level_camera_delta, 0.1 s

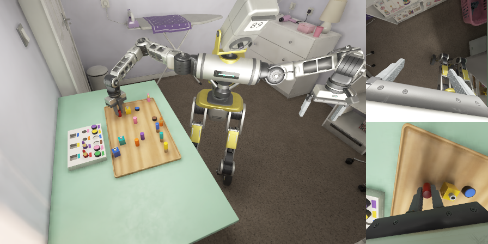R -359 745 903, 0 100 0, 60 0 80, 20. L 550 484 596, 0 100 0, -98 0 19, 110. Base. Camera 781, 2 67 74, 100 -3 0

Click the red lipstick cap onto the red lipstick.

R500492500500500500480 B500500500
